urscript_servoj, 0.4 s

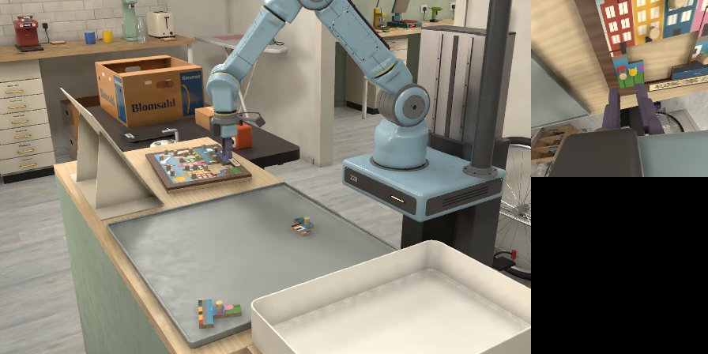R joints 14 35 -11 108 -1 44 -35, 513 -184 939, 0 0 -100, -14 -99 0, 21. Torso joints 542. Base. Camera 1134 1109 1417, -46 -81 -36, -86 50 -2
servoj([0.2421, 0.6138, -0.1958, 1.8837, -0.0207, 0.7705, -0.6028])
rq_move(182)
set_torso([0.542])
set_base([0.000, 0.000, 0.0000])

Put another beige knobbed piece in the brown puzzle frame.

servoj([0.2392, 0.6110, -0.1968, 1.8879, -0.0206, 0.7676, -0.5996])
set_base([0.001, 0.046, -0.0001])
